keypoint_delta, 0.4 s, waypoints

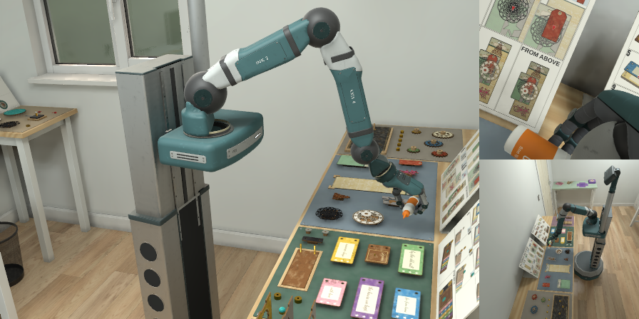R 451 721 1353, 16 94 29, 88 0 -47, 24, tips 16 27 124, 21 67 125, 4 66 125. Base. Camera 807, -2 37 93, 100 6 0

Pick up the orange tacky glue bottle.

R518491592571449561541450568t501515496i500491497m500494498 B500500500
